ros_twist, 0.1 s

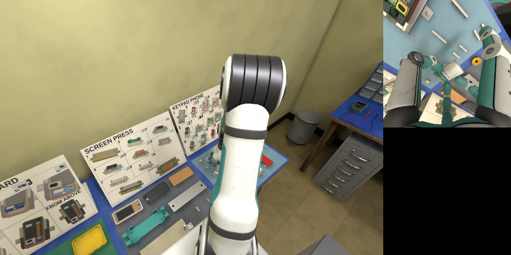R 347 -293 91, 1 -1 -100, 16 99 -1, 34, tips 0 -25 133, 93 -30 143, 15 20 133, -15 20 133, -93 -31 143. Base. Camera 8 136 850, 58 -43 -69, -60 -80 0

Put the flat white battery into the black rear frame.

twist: {linear: {x: -0.079, y: -0.287, z: -0.042}, angular: {x: 0.08, y: 0.00, z: 0.31}}
gripper: {position: 0.020}
thumb: {thumb_x: 0.000, thumb_y: 0.000, thumb_z: 0.000}
index: {index_x: 0.000, index_y: 0.000, index_z: 0.000}
middle: {middle_x: 0.000, middle_y: 0.000, middle_z: 0.000}
ring: {ring_x: 0.000, ring_y: 0.000, ring_z: 0.000}
little: {little_x: 0.000, little_y: 0.000, little_z: 0.000}
cmd_vel: {linear: {x: 0.000, y: 0.000}, angular: {z: 0.00}}
